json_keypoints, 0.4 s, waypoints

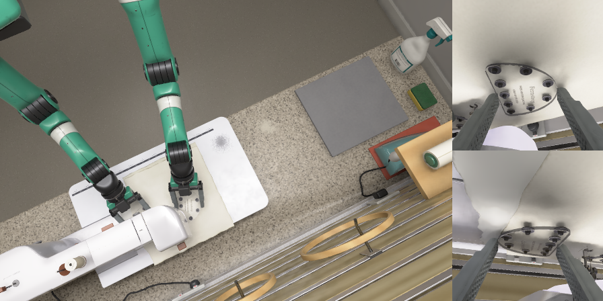R 460 -104 858, 75 10 -66, -13 99 0, 74. L 470 61 858, 51 -21 -84, 38 93 0, 74. Base. Camera 570 153 1944, -19 9 -98, 44 90 0
{"right": {"points": [370.1, -115.9, 936.6, 465.9, -150.1, 857.5, 453.2, -57.1, 857.6]}, "left": {"points": [409.4, 85.4, 957.9, 488.2, 104.1, 857.6, 452.8, 17.0, 857.6]}, "base": [0.0, 0.0, 0.000]}

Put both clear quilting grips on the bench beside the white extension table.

{"right": {"points": [261.8, -130.6, 954.8, 357.1, -160.9, 875.8, 345.5, -75.7, 876.0]}, "left": {"points": [281.8, 137.7, 968.3, 369.8, 147.4, 876.9, 338.0, 69.1, 877.0]}, "base": [0.0, 1.7, 0.000]}
